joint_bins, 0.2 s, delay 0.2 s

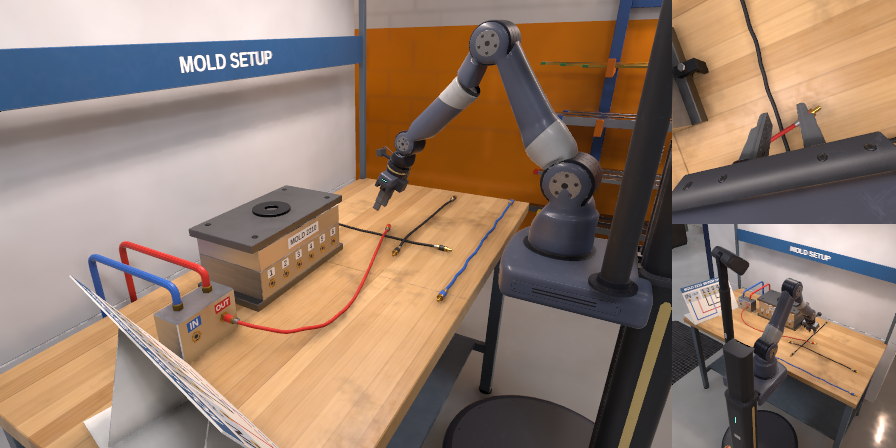R joints 7 40 95 5 21 -6, 575 -53 96, 41 -2 -91, -8 -100 -2, 34. Torso joints 588. Base. Camera -2 1139 588, 49 -78 -39, -85 -52 -3

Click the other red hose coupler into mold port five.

127 129 128 116 131 169 78 128 128 128 128
